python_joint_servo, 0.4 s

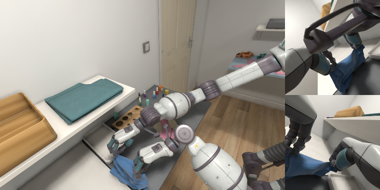R joints 75 1 -57 64 31 -29 13, 907 280 144, 38 34 -86, 64 58 51, 0, tips 18 54 151, 30 66 153, 6 68 154. L joints 42 28 -25 109 -29 -87 64, 767 338 146, 38 36 -85, -62 -59 -52, 0, tips 21 -57 150, 34 -65 153, 5 -66 153. Torso joints 483. Base. Camera 624 604 755, 27 -78 -57, -96 -27 -9
right.servo_j([1.315, 0.023, -1.000, 1.111, 0.540, -0.504, 0.225])
right.gripper.move(0.000)
right.move_thumb(0.018, 0.054, 0.151)
right.move_index(0.030, 0.066, 0.153)
right.move_middle(0.006, 0.068, 0.154)
left.servo_j([0.740, 0.482, -0.443, 1.899, -0.511, -1.515, 1.121])
left.gripper.move(0.000)
left.move_thumb(0.021, -0.057, 0.150)
left.move_index(0.034, -0.065, 0.153)
left.move_middle(0.005, -0.066, 0.153)
torso.move(0.483)
base.move(0.000, 0.000, 0.000)

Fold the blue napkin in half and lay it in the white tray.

right.servo_j([1.334, 0.073, -1.045, 1.134, 0.649, -0.634, 0.187])
right.move_thumb(0.026, 0.084, 0.136)
right.move_index(0.029, 0.046, 0.144)
right.move_middle(0.007, 0.056, 0.148)
left.servo_j([0.735, 0.412, -0.429, 1.887, -0.437, -1.593, 1.090])
left.move_thumb(0.026, -0.084, 0.136)
left.move_index(0.029, -0.046, 0.143)
left.move_middle(0.006, -0.057, 0.149)
